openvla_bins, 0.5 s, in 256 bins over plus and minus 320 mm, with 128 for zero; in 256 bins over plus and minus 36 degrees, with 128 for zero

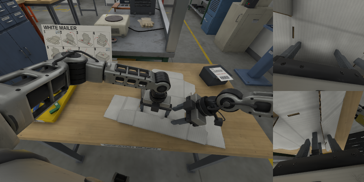R 171 108 498, -54 39 74, -26 76 -59, 57. L 86 106 559, 0 66 75, 96 20 -17, 109. Base. Head 16 49. Camera 1304, 0 -66 -75

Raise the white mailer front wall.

129 132 137 128 128 129 129 128 128 128 128 128 128 254 128 128 128 128 128
